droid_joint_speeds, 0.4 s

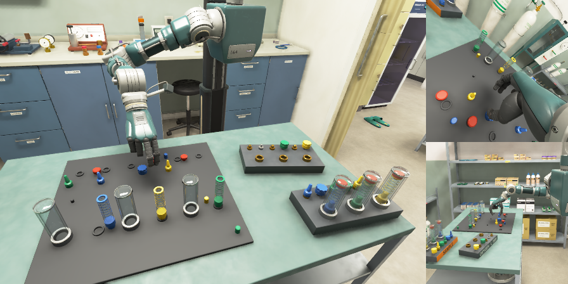R joints -38 60 40 113 63 -58 7, 408 -472 80, 4 0 -100, 100 -7 5, 46, tips 15 16 124, 24 77 125, 6 77 125, -10 41 66, -22 39 59. Torso joints 735. Base. Camera 952 -562 501, -72 39 -57, 45 89 4

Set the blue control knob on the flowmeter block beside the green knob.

[-0.07, -0.16, 0.05, -0.14, 0.08, 0.10, -0.31, 0.52, 0.000, 0.000, 0.000, 0.000, 0.000, 0.000, 0.000, 0.000, 0.000, 0.000, 0.000, 0.000, 0.000, 0.000, 0.000, 0.000, 0.000, 0.000, 0.000]
